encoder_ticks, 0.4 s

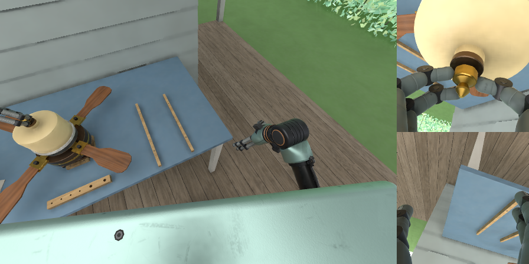R joints -16 20 135 20 -87 -115, 417 -255 220, 48 10 -87, -59 77 -23, 126, tips 0 -75 146, 12 74 147, -12 74 147. L joints 47 52 39 58 -98 -158, 535 615 299, 25 -35 -90, 57 81 -16, 18, tips 0 22 130, 12 -18 131, -12 -7 127. Torso joints 815. Base. Camera 120 -8 800, 50 -5 -87, -10 -99 0
1869,2281,3590,2278,1052,744,126,0,-75,146,12,74,147,-12,74,147,2588,2637,2492,2708,928,252,18,0,22,130,12,-18,131,-12,-7,127,815,0,0,2048

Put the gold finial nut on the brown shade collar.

1870,2280,3589,2277,1051,743,126,0,-75,146,12,74,147,-12,74,147,2541,2604,2642,2537,901,522,34,0,25,129,12,-24,131,-12,-27,130,815,0,0,2048
